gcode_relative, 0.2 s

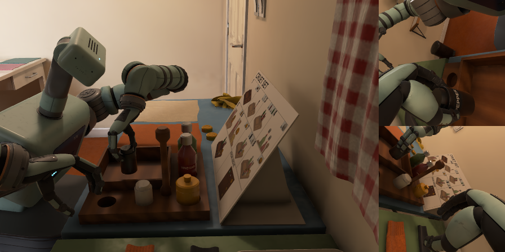R 417 -356 172, 38 14 -91, 52 79 33, 40, tips 13 13 104, 18 66 105, 4 65 105. L 390 -70 112, 19 -8 -98, 42 91 1, 35, tips 13 -14 104, 19 -61 105, 4 -62 105. Base. Camera 671 -783 482, -15 92 -37, 99 15 -2

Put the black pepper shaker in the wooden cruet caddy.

T1 G91 G1 X0.0 Y0.0 Z0.0 A0.0 B0.0 C0.0 S39.8
T2 G91 G1 X-8.6 Y-36.2 Z-0.9 A-0.1 B0.1 C-1.7 S20.5
